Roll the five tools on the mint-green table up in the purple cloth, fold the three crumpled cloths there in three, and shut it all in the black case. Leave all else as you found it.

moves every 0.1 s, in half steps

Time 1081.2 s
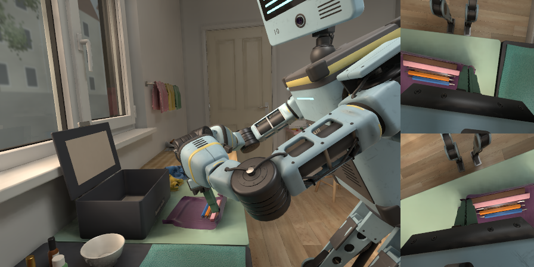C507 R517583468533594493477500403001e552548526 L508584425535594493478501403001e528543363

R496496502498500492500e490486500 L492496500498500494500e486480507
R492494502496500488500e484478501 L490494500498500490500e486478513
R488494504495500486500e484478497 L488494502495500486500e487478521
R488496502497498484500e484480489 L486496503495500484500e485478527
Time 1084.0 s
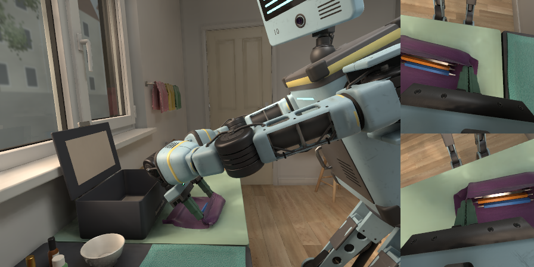C507 R506590470559579486478500403001e540533515 L496590427559580486477500403001e522529387

hold
hold
hold
R500500502500500500517 L500500500500500500517
hold
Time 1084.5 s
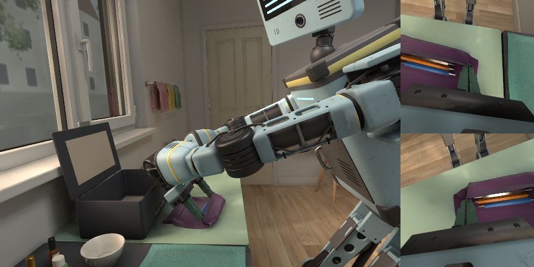C507 R506590470559579487478500403007e540533515 L496591427559580486477500403007e522529387

hold
hold
hold
hold
R498494498500500504500 L496492500500500502500
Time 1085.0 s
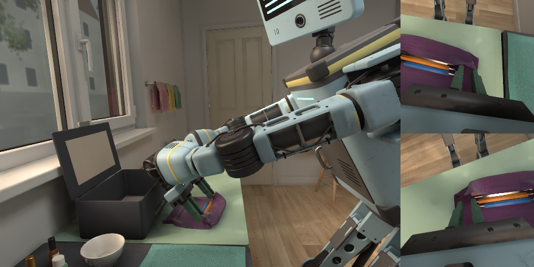C507 R506590470559579487478500403018e540533516 L496591427559580486477500403018e522529387

R494486500500500506503 L492484500500500506504
R490478502502500510500 L490478500502498510500
R488476502503500514500 L490476502502498512503
R488476502505500520500 L490476502503500518500
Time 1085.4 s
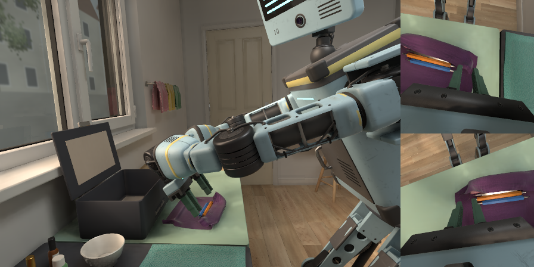C507 R504585471552585488478500403021e540532519 L494586428552584488478500403024e521528383

R490480504505500524503 L490480500505500524500
R492482504505500526500 L492482498507500526500
R492484504505500526500 L492484498507500526500
R494488506505500524500 L492488498505500524500e498488456
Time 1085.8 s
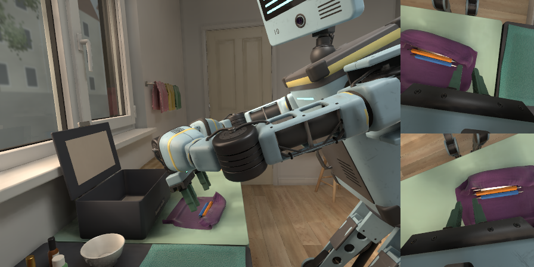C507 R503582471537593491478500402024e541529526 L492582428537592491477500403024e520526372

R496492506505500520500 L494492498505500520503
R496494504503500516500 L496496498505500514500
R496496502502500510500 L498498498502500510500
hold
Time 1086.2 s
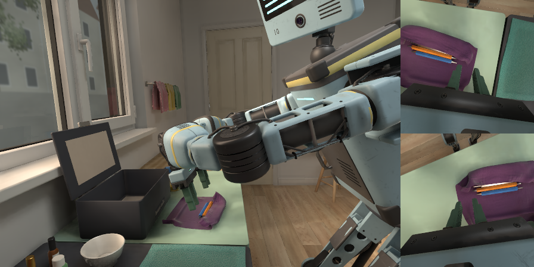C507 R502580472525597494478500402024e543528530 L491581427525597494477500403027e520525366

hold
R500500500500500500500
hold
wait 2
R508502500500500506504 L504506498502500506500
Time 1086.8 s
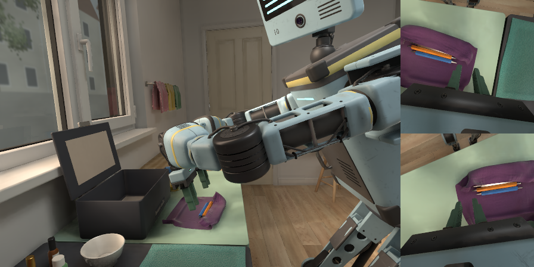C507 R502580472525597494478500402024e543528530 L491581427525597494477500403027e520525366

R518504499502500512509e509496522 L508514494502500512503
R526506499505500518500 L512520492505500520500
R528506497505500524504 L514524491507500524503
R526510497505500526500 L512526492507500526500
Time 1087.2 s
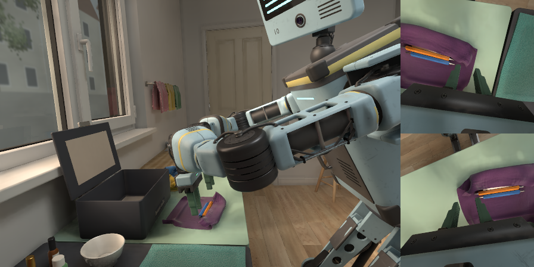C507 R507582472512599497478500403037e546528536 L493585426512599497477500403032e522527358

R516510499505500526500 L508526496505500526500
R508514500505500516500 L506524498505500518500
R504518500 L504522500
R502522500500500500500 L500522500
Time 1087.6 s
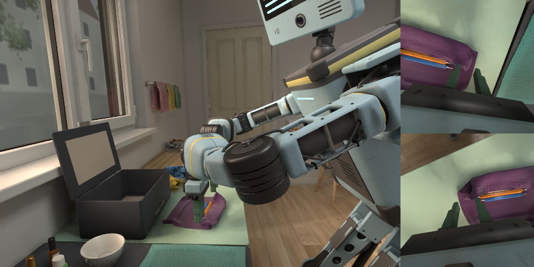C507 R509584472500600500478500403037e548530539 L495590425499600500478500403032e524530353

R502524500 L500520500
R502524500 L502516500
R502522500 L502514500
R500518500 L500510500
